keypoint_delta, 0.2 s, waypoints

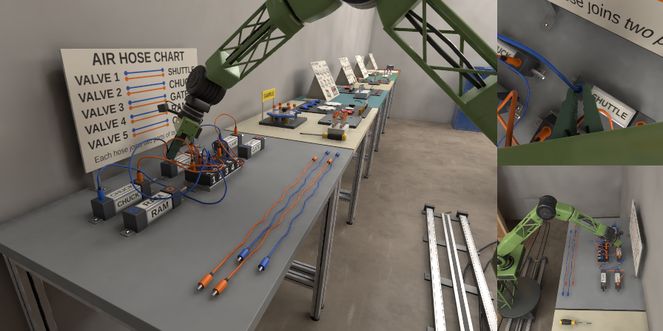R -234 316 831, -48 86 -15, -30 0 95, 11. Base. Camera 371, 0 37 93, 100 -1 0

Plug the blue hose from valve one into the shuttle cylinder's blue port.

R499504500498500511505500490 B500500500
